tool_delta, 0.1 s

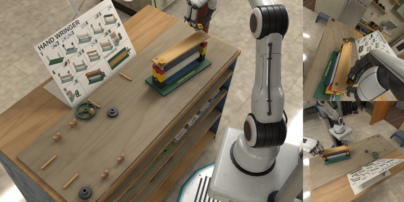R 214 957 1195, -1 100 -2, -90 -1 -43, 18, tips 22 43 176, 34 85 178, 9 79 177, -15 61 79, -31 60 72. Camera 1172, 1 78 63, 100 -1 0

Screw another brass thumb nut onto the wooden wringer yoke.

R500499500501500500485t502523493i497485495m500491496r500500500l501500500
